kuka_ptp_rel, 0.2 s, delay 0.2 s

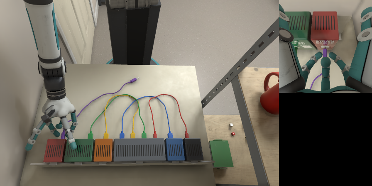R joints 46 67 97 -50 -32 162, 570 -388 66, 68 -13 -72, -68 -47 -56, 94, tips 0 -124 123, 112 -36 129, 12 15 146, 13 -17 93, -16 -6 147. Torso joints 897. Base. Camera 768 -174 756, -41 13 -90, 19 98 6

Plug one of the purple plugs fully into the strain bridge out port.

PTP_REL {A1 0.19, A2 -0.08, A3 0.46, A4 0.23, A5 -0.30, A6 -0.49}
GRIP(92.4)
